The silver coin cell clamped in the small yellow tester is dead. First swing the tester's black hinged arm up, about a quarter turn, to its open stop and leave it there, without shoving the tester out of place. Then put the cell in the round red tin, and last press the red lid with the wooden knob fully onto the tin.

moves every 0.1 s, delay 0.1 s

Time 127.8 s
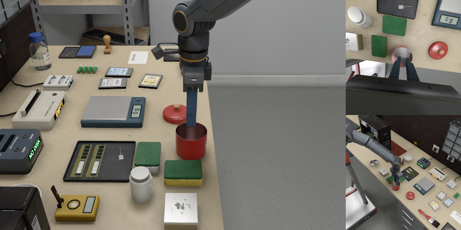C534 R509637442500600500501500600019e567507376

R500502500
R500511499
R500522498
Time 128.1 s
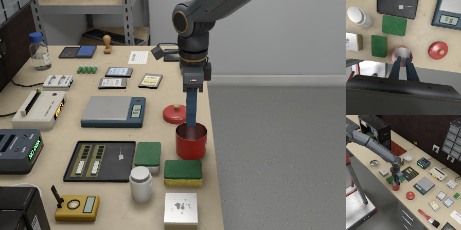C534 R508637442500600500501500600019e567507376

R501534498
R501540498
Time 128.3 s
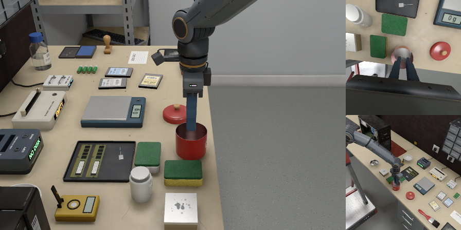C534 R509642442500600500501500600019e566509378

R501536498
R501525498
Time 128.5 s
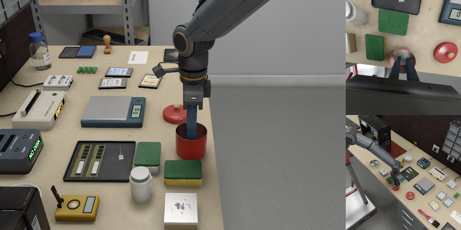C534 R509651441500600500501500600019e563512381

R500515499
R500508500500500500510
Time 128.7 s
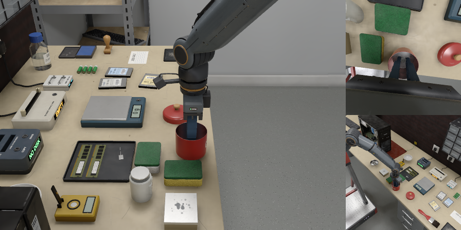C534 R509658441500600500501500600019e561516383

R500503500500500500508
hold
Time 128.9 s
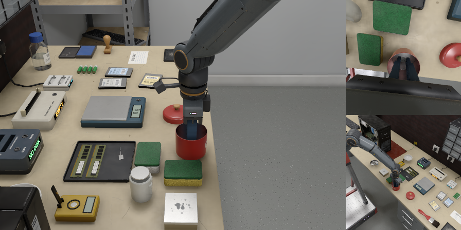C534 R509659441500600500501500600019e561516383

hold
hold
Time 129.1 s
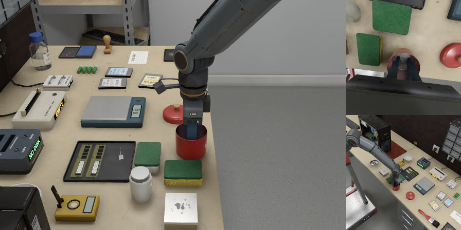C534 R509659441500600500501500600027e561516383

hold
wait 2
R500489500
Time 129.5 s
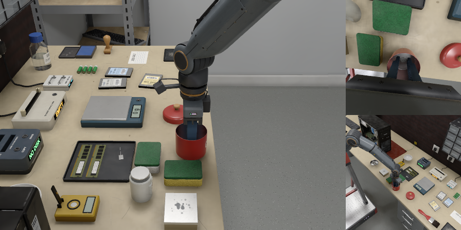C534 R509659441500600500501500600027e561516383

R500477500
R500467500
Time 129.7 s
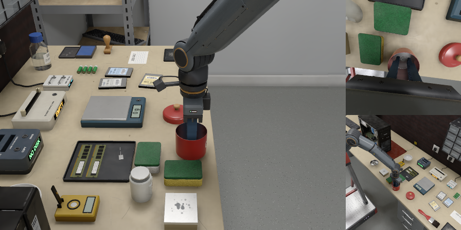C534 R509656441500600500501500600027e561515382

R500463502500500500519
R498462511
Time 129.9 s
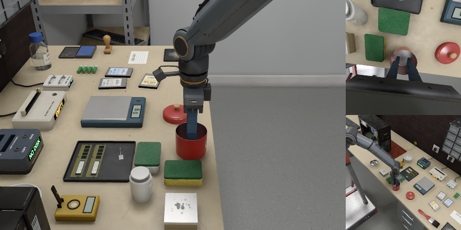C534 R509648441500600500501500600027e563512380

R496467523
R493480535
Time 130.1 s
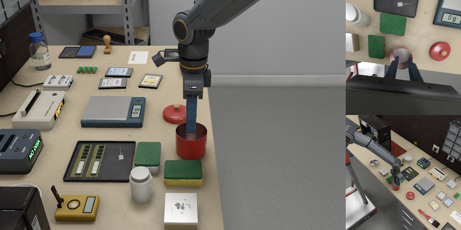C534 R508640444500600500501500600043e566509378

R491493543
R490501547
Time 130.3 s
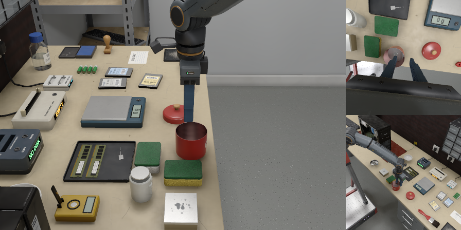C534 R506636455500600500501500600046e564514384

R490502548
R490504548
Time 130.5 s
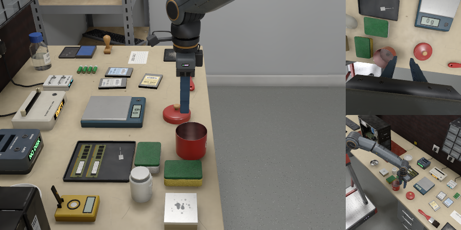C534 R503637466500600499501501600046e562522390

R491506545
R492510536
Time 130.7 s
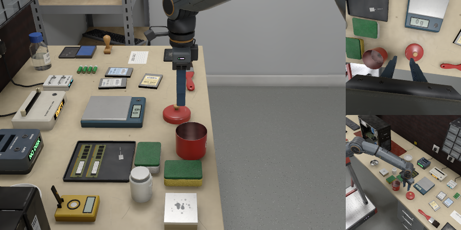C534 R501638473500600499501501600046e561526394

R494514528
R497513518
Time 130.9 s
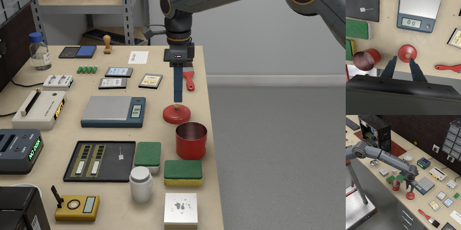C534 R499641482500600499501501600046e558538401

R498510510
R499504505
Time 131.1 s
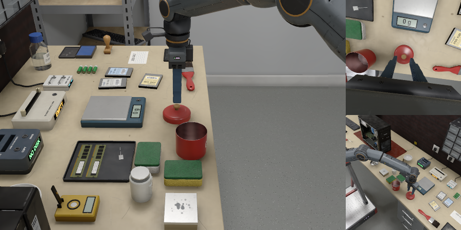C534 R499643484500600500501500600046e558541402

hold
hold
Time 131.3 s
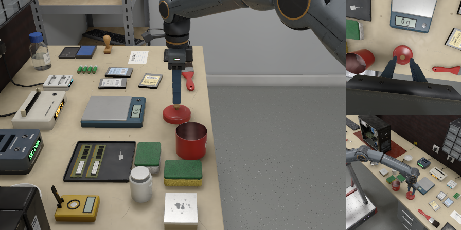C534 R499644485500600500501500600046e557542403

hold
R500514498
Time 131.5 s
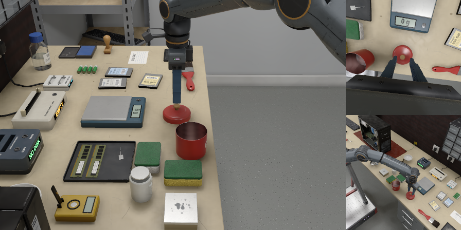C534 R499644485500600500501500600046e558542403

R500527497
R500525497
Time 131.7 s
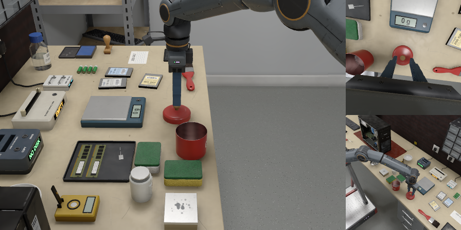C534 R499648484500600500501500600046e557542403

R500513499
R500506500
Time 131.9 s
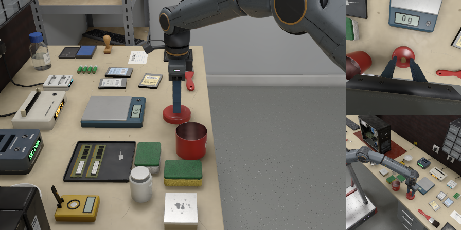C534 R499652484500600500501500600046e557544403

hold
hold
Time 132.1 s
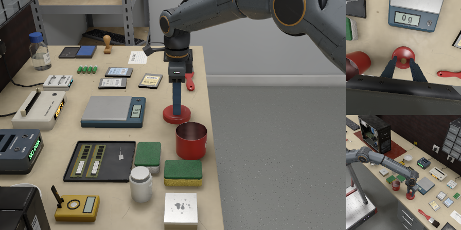C534 R499654484500600500501500600046e556545404

R500500500500500500460
R500500500500500500460
R500500500500500500460
hold
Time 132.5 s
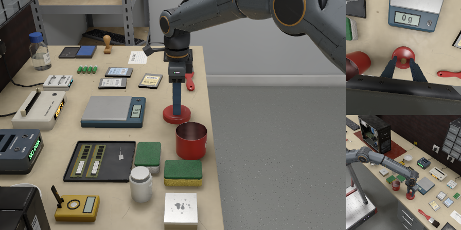C534 R499654484500600500501500600046e556545404

hold
R500499500500500500473
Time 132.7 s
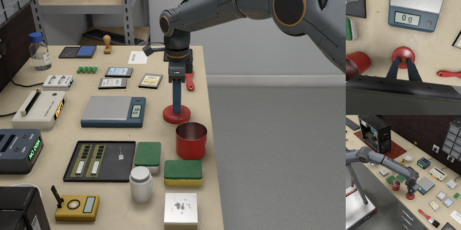C534 R499654484500600500501500600020e556545404

hold
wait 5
R501489498
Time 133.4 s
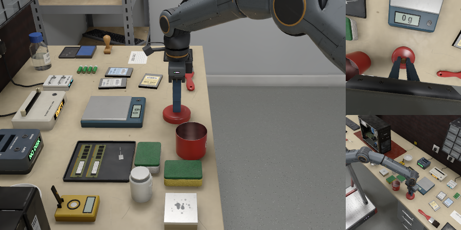C534 R499653484500600500501500600019e556545404

R501476496
R502462492
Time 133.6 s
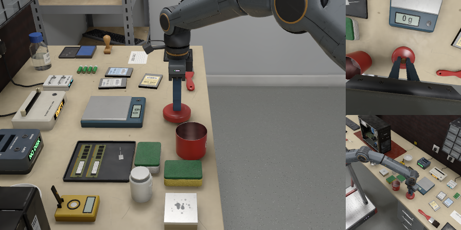C534 R499650483500600500501500600019e557544403

R503457486
R505460475
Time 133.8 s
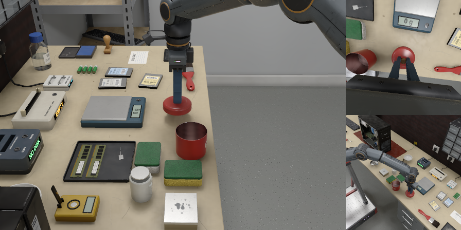C534 R500639480500600500501500600019e559534399

R507471465
R509483457
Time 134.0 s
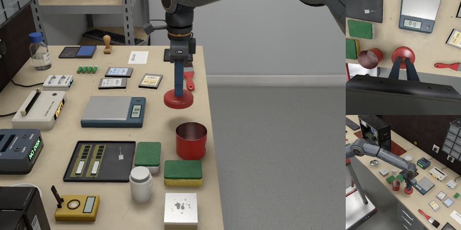C534 R501633475499600500501500600019e560530396

R510493452
R511499450
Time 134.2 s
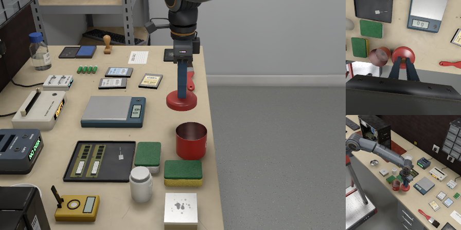C534 R503631465500600501501499600019e563520390

R511501452
R508503460
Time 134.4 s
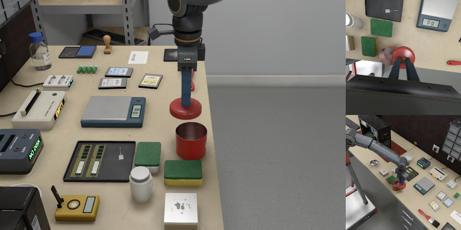C534 R506631454500600501501499600019e565513383

R506505468
R505506478
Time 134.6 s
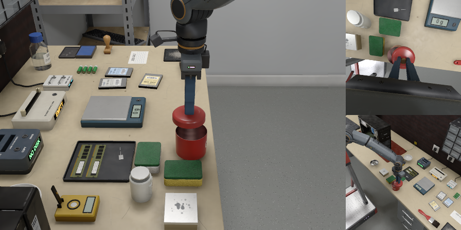C534 R508631446500600501501499600019e567508378

R503504487
R501502494
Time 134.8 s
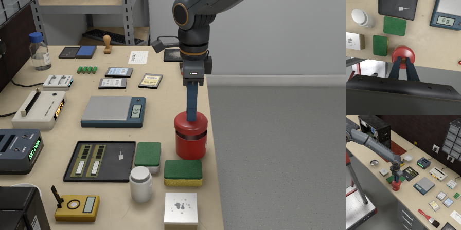C534 R509633442500600500501500600019e568506375

hold
hold
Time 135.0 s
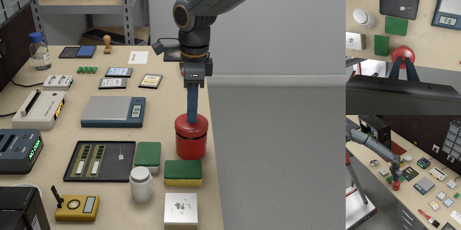C534 R509633441500600500501500600019e568505374

hold
R501504501
R501508501
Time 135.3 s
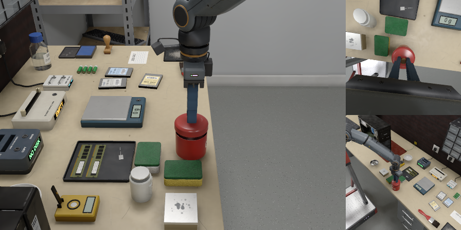C534 R509633441500600500501500600019e568505374

R500510501
R500509500
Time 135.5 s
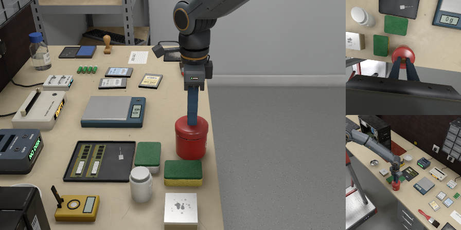C534 R509636441500600500501500600019e568506375

R500509500
R500508500
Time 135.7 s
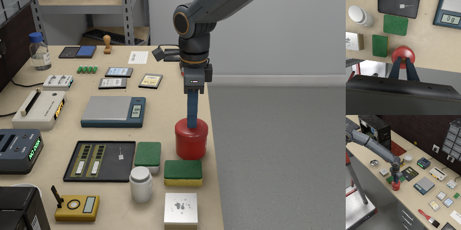C534 R509638441500600500501500600019e567507376

R500508500
R500508500
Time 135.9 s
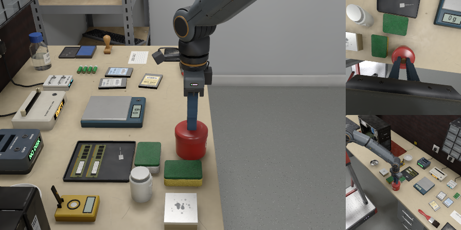C534 R509639441500600500501500600019e567507376

R500510500
R500513500
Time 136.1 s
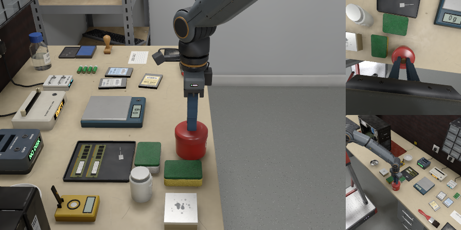C534 R509640441500600500501500600020e566508377

R500514500
hold
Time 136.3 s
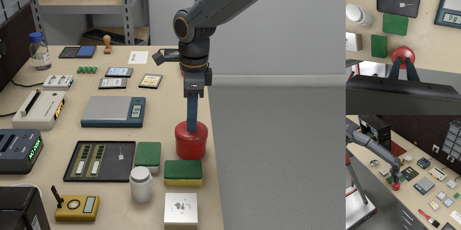C534 R509640441500600500501500600020e566508377

hold
R501508500
R501503500500500500510
R501502500500500500507
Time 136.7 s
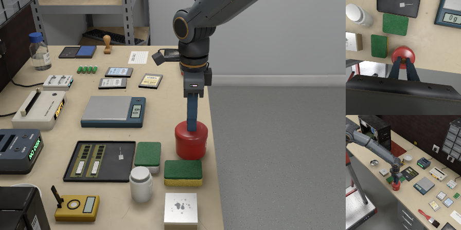C534 R509640441500600500501500600020e566508377

hold
hold
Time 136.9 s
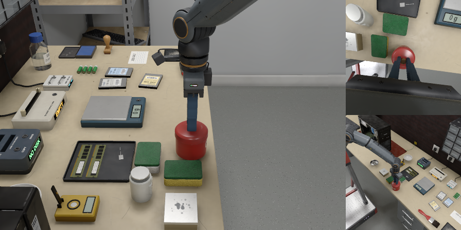C534 R509640441500600499501501600020e566508377

R500501500501500500518
R500496500
